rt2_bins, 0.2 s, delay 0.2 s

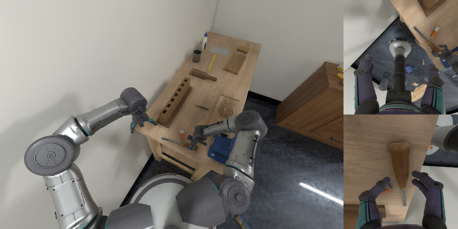R 283 -213 47, 8 12 -99, -81 59 0, 34, tips 0 -22 96, 8 23 97, -8 23 97. L 326 14 316, 0 0 -100, 0 -100 0, 83, tips 0 50 96, 8 -49 97, -8 -49 97. Camera 48 -21 801, 52 -16 -84, -29 -96 0

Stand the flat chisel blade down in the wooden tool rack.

0 129 129 123 128 128 128 162 128 130 128 128 127 128 128 127 128 128 128 128 128 128 128 0 128 128 128 128 128 128 128 128 128
